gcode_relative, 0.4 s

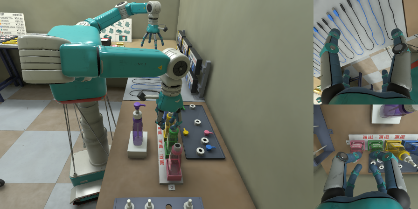R 303 -563 226, 0 1 -100, 88 47 1, 29, tips 0 -21 123, 21 0 123, 0 21 123, -22 0 123. L 463 139 293, 0 0 -100, 0 -100 0, 126, tips 0 73 123, 73 0 123, 0 -73 123, -73 0 123. Base. Camera 118 -954 602, 28 77 -57, 95 -31 5

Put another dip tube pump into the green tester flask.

T1 G91 G1 X-54.1 Y-91.5 Z-3.2 A-0.2 B0.2 C-4.5 S30.0
